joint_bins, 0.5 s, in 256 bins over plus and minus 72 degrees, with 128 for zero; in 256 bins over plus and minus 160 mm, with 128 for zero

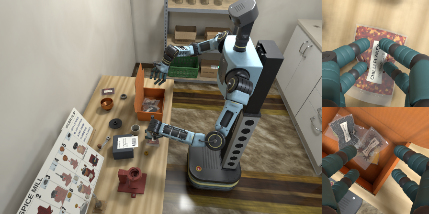R joints 44 35 -47 116 45 -86 112, 511 -81 988, 45 27 -85, 57 -82 4, 46, tips 19 -31 131, 19 31 131, -19 31 131, -19 -32 131. L joints 21 43 -25 88 72 -78 27, 490 249 827, 10 -46 -88, -98 -22 0, 10, tips 19 12 131, 19 -14 131, -19 -19 132, -19 19 132. Torso joints 731. Base. Camera 375 1048 1862, 6 -71 -70, -100 -9 0

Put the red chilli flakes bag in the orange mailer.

138 136 139 114 161 126 78 104 128 128 128 128 128 128 128 128 128 128 128 128 128 128 128 128 128 128 128 1 128 122 128 128 133 128 128 132 127 128 123 127 128 128 128 128
